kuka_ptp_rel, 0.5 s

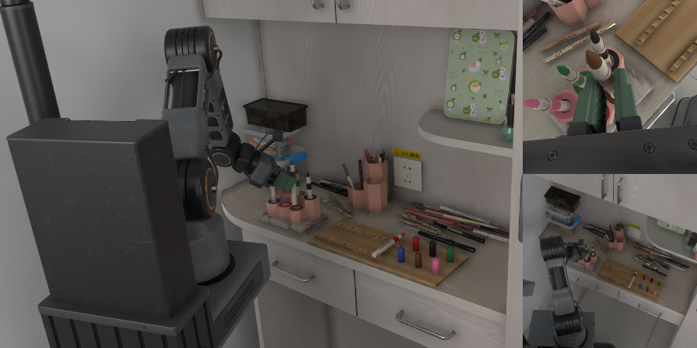R joints -15 42 112 -81 52 146, 531 -21 130, 36 -71 -60, -89 -46 0, 12. Torso joints 504. Base. Camera -865 -592 776, 84 39 -38, 37 -92 -11

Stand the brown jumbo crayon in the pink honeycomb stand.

PTP_REL {A1 -0.35, A2 6.41, A3 -1.99, A4 -3.96, A5 0.77, A6 6.20}
GRIP(0.0)
